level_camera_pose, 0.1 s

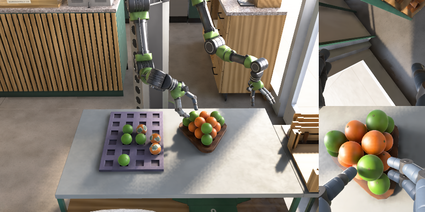R 143 904 1200, 51 76 -40, -73 13 -67, 49, tips 0 -33 145, 12 33 147, -12 33 146. L 599 1077 1506, 35 82 -44, -51 57 65, 126, tips 0 75 145, 12 -74 147, -12 -74 147. Camera 1781, -1 59 81, 100 1 0
R536726550551576460427513433049t500500500i500500500m500500500 L650769626535582456449557565126t500500500i500500500m500500500

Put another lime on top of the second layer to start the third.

R526721544541580456416514447060t500494500i500504500m500504500
